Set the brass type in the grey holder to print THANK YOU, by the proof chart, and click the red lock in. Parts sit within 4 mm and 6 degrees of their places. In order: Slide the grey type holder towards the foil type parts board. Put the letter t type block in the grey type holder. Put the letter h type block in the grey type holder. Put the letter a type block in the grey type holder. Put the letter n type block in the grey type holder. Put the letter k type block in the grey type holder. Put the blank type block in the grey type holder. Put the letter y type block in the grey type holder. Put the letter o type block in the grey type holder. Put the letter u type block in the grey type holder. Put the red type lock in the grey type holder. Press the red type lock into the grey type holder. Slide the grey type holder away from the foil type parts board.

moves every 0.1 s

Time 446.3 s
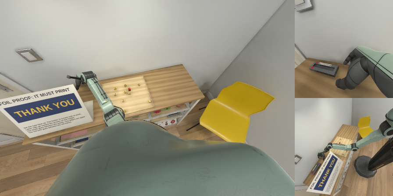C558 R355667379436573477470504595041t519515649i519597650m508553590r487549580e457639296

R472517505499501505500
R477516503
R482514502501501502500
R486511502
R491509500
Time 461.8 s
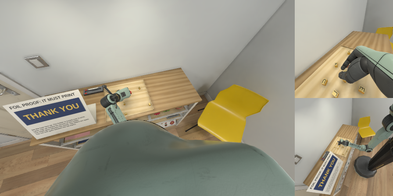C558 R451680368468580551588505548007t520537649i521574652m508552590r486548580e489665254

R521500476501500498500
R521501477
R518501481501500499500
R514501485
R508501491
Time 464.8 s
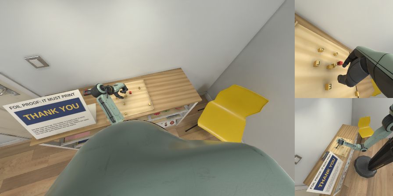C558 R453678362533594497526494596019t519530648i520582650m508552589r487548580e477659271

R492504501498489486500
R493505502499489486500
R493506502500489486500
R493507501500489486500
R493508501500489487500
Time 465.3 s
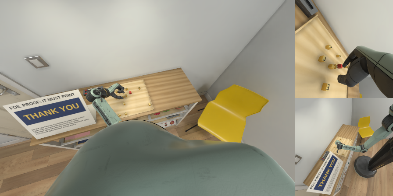C558 R450680364557582505503492600019t519530648i520583650m508552589r487548580e474659269

R494509501501490488500
R494510501501491490500
R495513501501494493500
R497514501501496496500
R499508501
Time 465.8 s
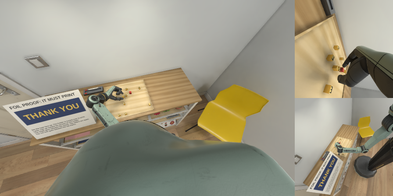C558 R448686365569571515487492599019t519530648i520583650m508552589r487548580e474660266

hold
R500500500
hold
R500501501t500501500i500499500
R500505504500501500500t500504500i501496500
R500508507
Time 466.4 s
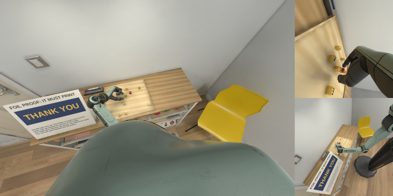C558 R447688366569571515488491599017t520531648i520581650m508552589r487548580e474660266

R500510507500501500500t500504500i500496500
R500511504t500503500i500496500
R500508501t500503500i500496500
R500505500t500503500i501495500
R500503500t500503500i501496500
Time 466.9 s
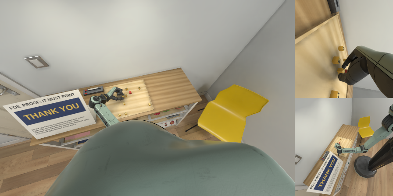C558 R447692368569571514489491599008t520537648i521575650m508552589r487548580e473659268

Rt499503500i500495500
Rt500503500i500496500
Rt500503500i500495500
R500499499t500501500i500497500
R500495499t500502500i500497499m500500499r500500499
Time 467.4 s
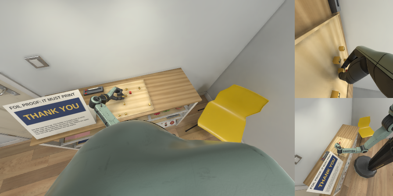C558 R448693368569571514489491599003t519539649i521570651m508552589r487548580e473660267

R500490500t501506499i501494498m500500496r500500496
R500485501t501506498i501495498
R500482500500501501500t500508498i501494498m500500496r500500496
R504483500499502507500t500507498m500500496r500500497
R509486500498504513500m500500496r500500497
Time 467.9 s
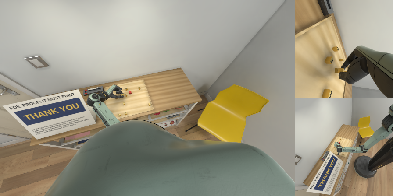C558 R448685368566574513490491599002t519540648i522569650m508552584r487548574e474659268

R512490500498506516500i501493498m500500496r500501497
R512493500498506517500
R512495500499506516500m500501497r500501498
R512496500499506516500
R512498500499506517500r500501498
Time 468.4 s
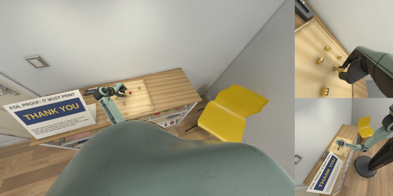C558 R453682367540591505504493600002t519540648i522569650m508554579r486550571e479661268

R513498500500505517500
R513498500501505516500
R512498499501506516500
R512499499501506517500
R513500499501505517500
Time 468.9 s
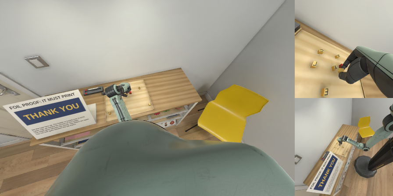C558 R459682367509600503516495599002t519540648i522569650m508554578r486550569e487663265

R513500499502505517500
R513500498502506516500
R512501498503506516500
R512502498503505517500
R513502498503505517500
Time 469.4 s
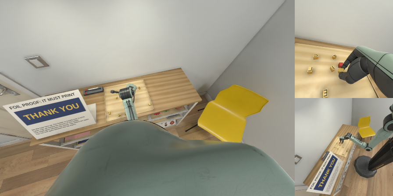C558 R464682366477597508527498596002t519540648i522569650m508554578r486550569e494665256

R513502498504506516500
R512503498504506516500
R512504497504505516500
R513505497505506516500
R513505497505506516500
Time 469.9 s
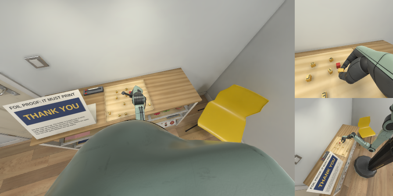C558 R470683365450584519537501593002t519540648i522569650m508554578r486550569e498666244

R514508497505505516500
R514512498505505514500
R509515498503504508500
R503516499
R500514500501500500500
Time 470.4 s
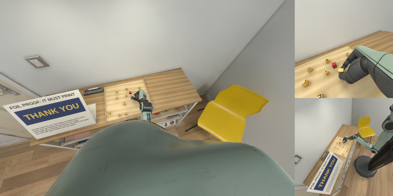C558 R475689365436571529544503590002t519540648i522569650m508554578r486550569e498666235

R500512500
R501509500
R501506500t502507498i501494498
R500504499
hold
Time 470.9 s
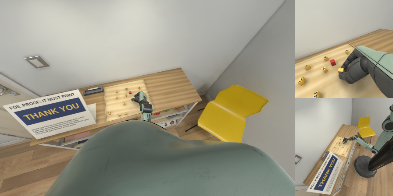C558 R475694365436571529543503590002t520540648i522569650m508554578r486550569e498666234

hold
hold
R500499500t500503499i500497499
R500498501t499500500i500499500
R500498501t500499500i500501500
R500497500
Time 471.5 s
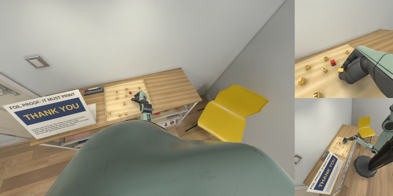C558 R475693365436571529543503590004t519539648i521570650m508554578r486550569e498666234

R500494499t501499500i500501500
R500490499i500501500
R500484500t500495500i499505500m500500501r500500501
R499480500499500499500t500492500i499510500m500500502r500499505
R498481500497500493500t500489500i499512500m500497505r500499507
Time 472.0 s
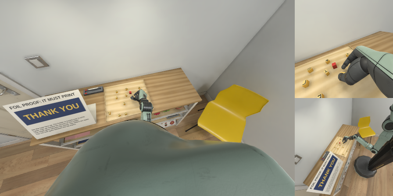C558 R475686364436572529544503590011t520534649i521576650m508554579r487550571e498666235

R497484501495500487500t500493500i499509500m500498506r500499506
R496488501494500484500t500497500m500500504r500499505
R496492501493500483500m500500503
R495493501493500482500m500500503r500500502
R495494501493500482500m500500503r500500501
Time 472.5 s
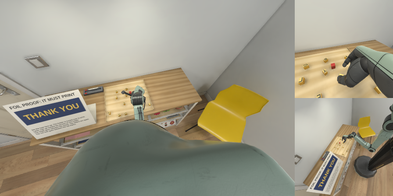C558 R474681364461590520544500590022t520528649i520585650m508551586r487549579e498666246

R495496501493499483500m500500503
R495497501493499483500m500501502
R495498501493500482500
R495498501493500482500
R495499501493500483500
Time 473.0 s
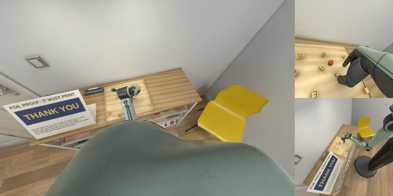C558 R473680364493600507544497590022t520528649i520585650m508552589r487548579e492664259

R495500500493500483500
R495500501493499483500
R495500501494499483500
R495502501494500483500
R495503501493500483500
